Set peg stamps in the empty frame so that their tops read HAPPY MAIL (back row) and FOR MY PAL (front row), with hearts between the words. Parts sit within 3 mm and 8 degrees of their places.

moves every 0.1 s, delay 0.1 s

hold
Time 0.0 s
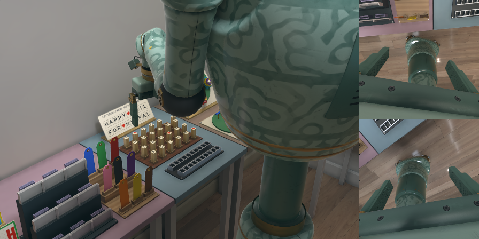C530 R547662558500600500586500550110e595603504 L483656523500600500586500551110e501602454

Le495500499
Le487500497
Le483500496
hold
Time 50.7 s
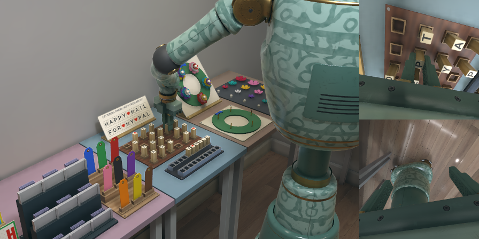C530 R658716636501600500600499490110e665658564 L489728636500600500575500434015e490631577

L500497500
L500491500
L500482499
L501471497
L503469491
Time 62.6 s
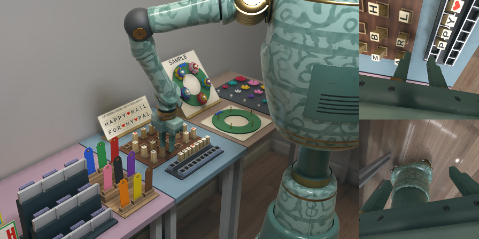C530 R658716636501600500600499490110e665658564 L485719585501600500576500435032e471597562

L474507503
L485515501
L494520500
L499518499
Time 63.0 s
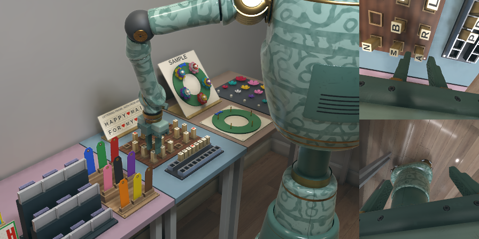C530 R658716636500600500600500490110e665658564 L478725586501600500576499435032e473603560

L500512500
L501506500
hold
L500500500
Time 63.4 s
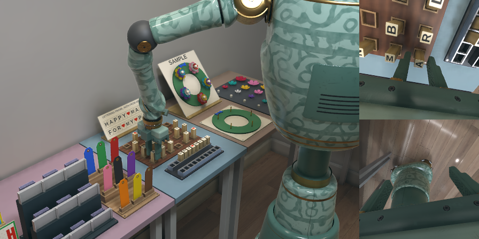C530 R658716636500600500600499490110e665658564 L478728586500600500576500435032e474607558

hold
hold
L500499500500500500468
hold
hold
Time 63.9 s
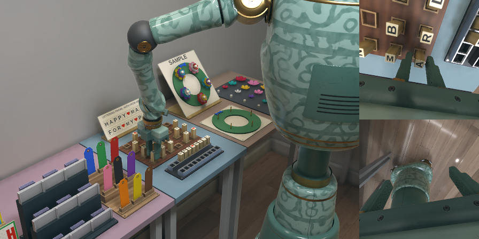C530 R658716636501600500600499490110e665658564 L478728586500600500576500435015e474606558

hold
hold
L500495500
L500489500
L501479500
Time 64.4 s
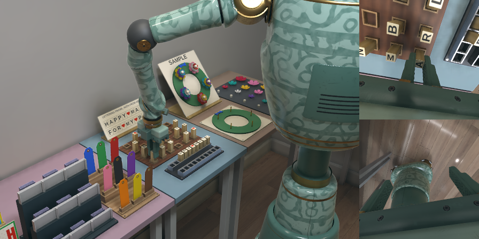C530 R658716636501600500600499490110e665658564 L477726586500600500576500435015e473604559

L503472499
L509471497
L517475494
L527484491
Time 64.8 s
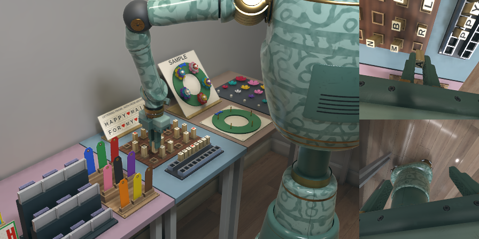C530 R658716636501600500600499490110e665658564 L481715585500600500576500434015e471591566

L534492489
L534498490
L529502491
L521505493
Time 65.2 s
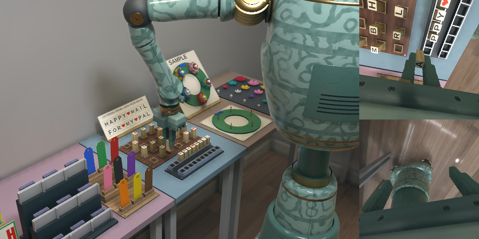C530 R658716636501600500600499490110e665658564 L495713581500600500576500434015e471592565

L514506496
L507504498
hold
L500500500
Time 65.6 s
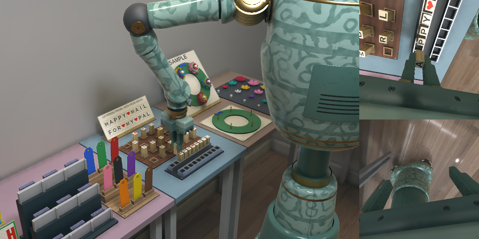C530 R658716636500600500600499490110e665658564 L499715579500600500576500435015e471595562

hold
L500501500
L499505500
L499511500e503515488
L500518500
L500521499
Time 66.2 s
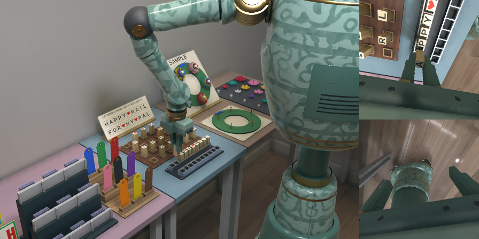C530 R658716636500600500600500490110e665658564 L498719580501600500576499435015e472601558

L501520500
L501518500
L500513500
L500507500500500500500
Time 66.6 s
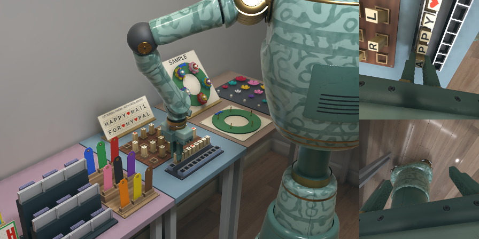C530 R658716636501600500600499490110e665658564 L498727579500600500576499435015e475609554

L500503500
hold
hold
L501500500500500500517
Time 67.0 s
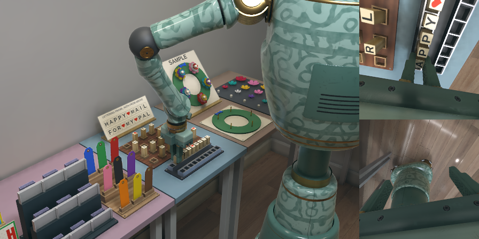C530 R658716636500600500600500490110e665658564 L498728580500600500576500435015e475610554

hold
hold
hold
L500496499
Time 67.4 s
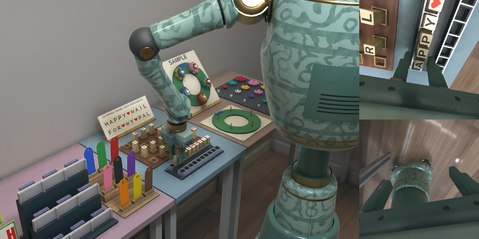C530 R658716636501600500600499490110e665658564 L499728580500600500576500435032e475610554

L499491499
L499484501
L498478505
L495480511
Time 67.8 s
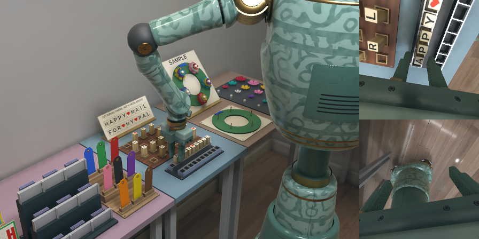C530 R658716636501600500600499490110e665658564 L498723580500600500576500435032e473603557

L490488520
L486495531
L481498540
L479500544
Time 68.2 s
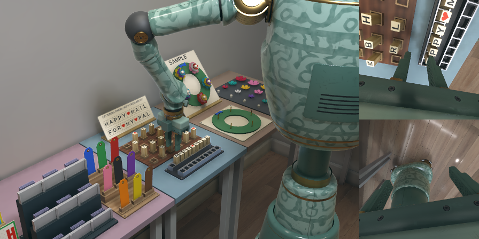C530 R658716636501600500600499490110e665658564 L493719590500600500576500435032e473602562

L479500544
L483502538
L487505528
L492512517
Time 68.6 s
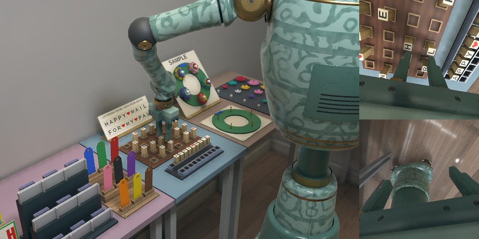C530 R658716636501600500600499490110e665658564 L485720608501600499576499434032e475609564

L496519508
L499519502
L500514500
L500509499
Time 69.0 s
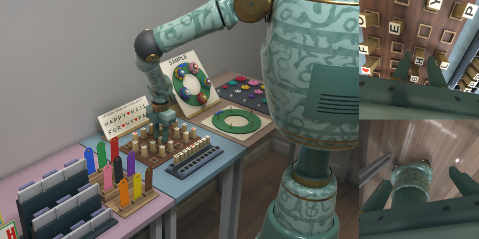C530 R658716636501600500600499490110e665658564 L483727611501600499576499435032e479617564

hold
hold
hold
L501499500500500500468
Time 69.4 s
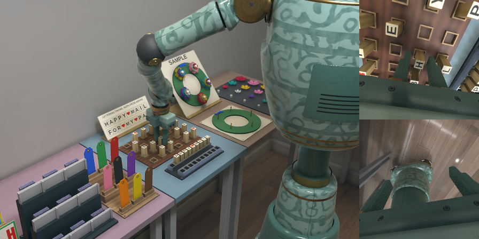C530 R658716636501600500600499490110e665658564 L483729611500600500576500435032e479618564

hold
L500500500
hold
L500497500
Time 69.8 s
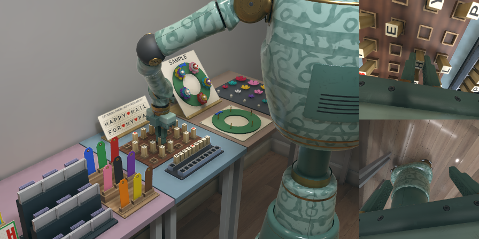C530 R658716636500600500600500490110e665658564 L483729611500600500576500435015e479618564

L500492500
L500483499
L500472498
L502469492
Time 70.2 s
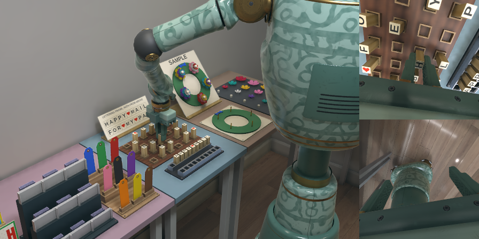C530 R658716636501600500600499490110e665658564 L483721610500600500576500435015e476611565

L505473484
L508481473
L512490463
L515497456
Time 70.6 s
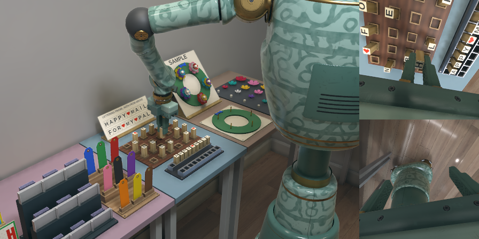C530 R658716636501600500600499490110e665658564 L487713600500600500576500434015e472596566

L515500453
L515500455
L513501460
L510503469
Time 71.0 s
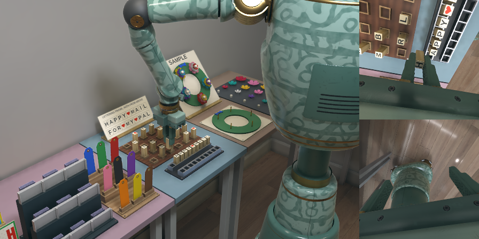C530 R658716636501600500600499490110e665658564 L493713581500600500576500435015e471591566

L506506480
L503506489
hold
hold
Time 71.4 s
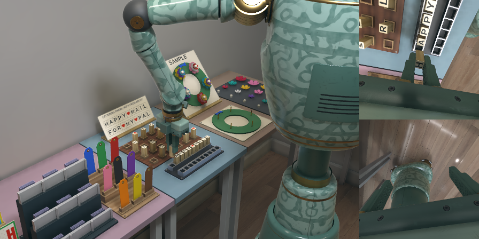C530 R658716636501600500600499490110e665658564 L495715575500600499576499435015e471593564

hold
L500505501
L500512501
L500518500
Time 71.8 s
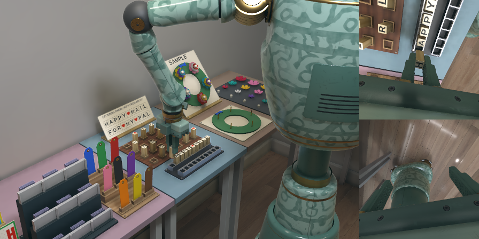C530 R658716636500600500600500490110e665658564 L495718576500600499576499435015e471596562

L500521500
L501521500
L501518500
L500512500
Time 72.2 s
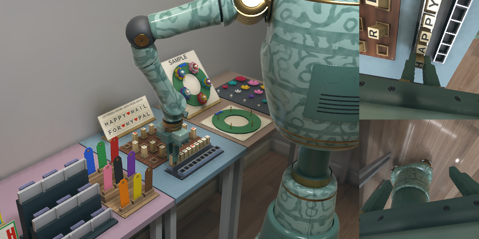C530 R658716636500600500600499490110e665658564 L495727575500600500576500435015e473605557

L500507500
hold
hold
L501501500500500500517
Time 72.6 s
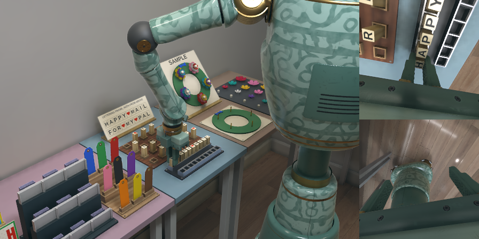C530 R658716636500600500600500490110e665658564 L495728576500600499576499435015e474607557

hold
L500500500
hold
L500498500
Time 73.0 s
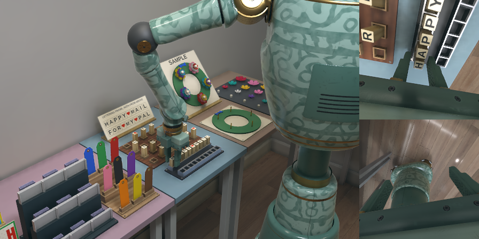C530 R658716636501600500600499490110e665658564 L495729576500600499576499435032e474607557

L500493500
L500486501
L499480504
L499477508
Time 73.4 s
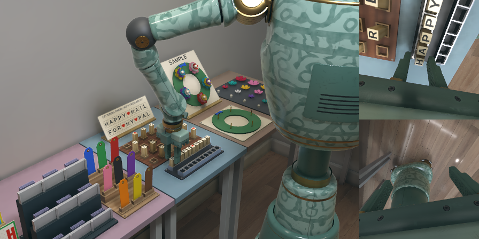C530 R658716636501600500600499490110e665658564 L495723576500600499576499435032e472602559

L499484520
L498493532
L497498543
L496500547
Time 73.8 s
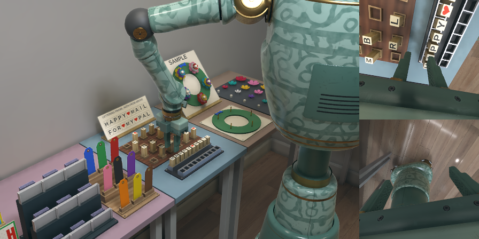C530 R658716636501600500600499490110e665658564 L494719589500600499576499435032e472600563

L496503540
L498507530e507522499
L499514517
L500520506
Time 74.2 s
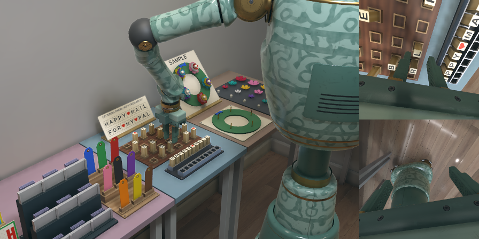C530 R658716636500600500600499490110e665658564 L493722602501600499576499434032e475609563

L500519501
L500513500
L500506500
hold
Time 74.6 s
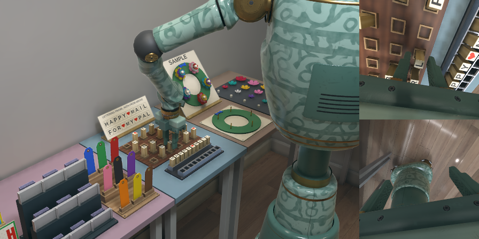C530 R658716636501600500600499490110e665658564 L493729603501600499576499434032e478616563

hold
L500499500500500500468
hold
hold
